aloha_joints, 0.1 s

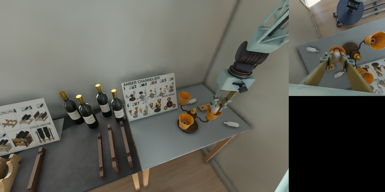R joints 5 26 122 0 33 166, 641 -54 231, 0 0 -100, -16 99 0, 31. Torso joints 146. Base. Camera 59 233 780, 69 20 -69, 28 -96 0
[0.088, 0.448, 2.123, 0.002, 0.572, 2.891, 0.17, 0.146, 0.000, 0.000, 0.000]

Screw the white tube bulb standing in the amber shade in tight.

[0.087, 0.450, 2.122, 0.001, 0.571, 2.893, 0.23, 0.146, 0.000, 0.000, 0.000]
